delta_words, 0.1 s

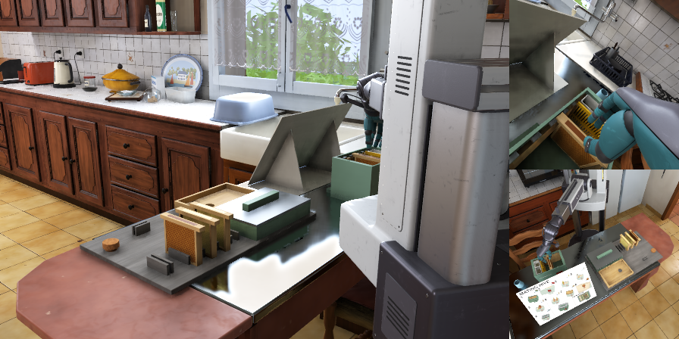R 374 377 1534, -8 99 7, 57 -1 82, 21, tips 12 29 122, 21 65 123, 4 66 123, -12 67 120, -28 69 108. Base. Camera 550, 0 29 96, 100 0 0

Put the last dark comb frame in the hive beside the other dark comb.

R left 16 up 8 tipaway 2 tipleft 1 open 12t504493500i500508500m500508500r500507500l500505500 B500500500
